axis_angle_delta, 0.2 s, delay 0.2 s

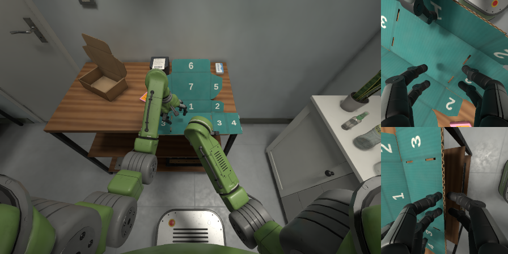R 491 -24 839, 47 0 -88, -88 -1 -47, 7, tips 18 -11 147, 18 12 147, -18 15 146, -18 -13 147. L 586 77 868, 13 -18 -97, -49 84 -23, 66, tips 19 41 147, 18 -41 147, -18 -38 147, -18 37 147. Base. Head 0 56. Camera 105 1 1484, 55 0 -83, 0 -100 0

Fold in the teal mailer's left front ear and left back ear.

right position: -0.1 0.0 0.0; rotation: -0.35 -0.81 -0.48 0.1; gripper: 0.0; thumb: 0.0 0.5 0.0; index: 0.0 -0.8 0.0; middle: 0.0 -0.6 0.0; ring: 0.0 0.8 0.0
left position: -6.6 6.6 1.9; rotation: -0.37 0.38 0.85 45.5; gripper: 6.1; thumb: 0.0 -0.3 0.0; index: 0.0 0.3 0.0; middle: 0.0 0.0 -0.1; ring: 0.0 0.0 0.0
base: 0.0 0.0 0.0
head: 0.1 0.0
